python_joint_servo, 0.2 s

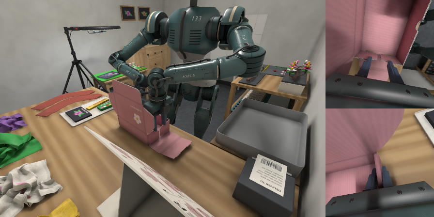R joints 48 37 -85 110 11 -80 91, 469 -134 30, 64 -9 -76, -16 -99 -2, 15. L joints 75 23 -92 85 78 -81 -38, 475 77 72, -3 0 -100, -98 18 3, 44. Torso joints 437. Base. Camera 886 371 450, -72 -48 -51, -55 84 -2
right.servo_j([0.843, 0.638, -1.490, 1.926, 0.194, -1.390, 1.588])
right.gripper.move(0.015)
left.servo_j([1.303, 0.401, -1.613, 1.479, 1.367, -1.418, -0.658])
left.gripper.move(0.044)
torso.move(0.437)
base.move(0.000, 0.000, 0.000)

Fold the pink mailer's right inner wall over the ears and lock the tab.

right.servo_j([0.843, 0.630, -1.494, 1.904, 0.196, -1.392, 1.580])
right.gripper.move(0.010)
left.servo_j([1.290, 0.392, -1.621, 1.455, 1.366, -1.412, -0.670])
left.gripper.move(0.045)
torso.move(0.436)
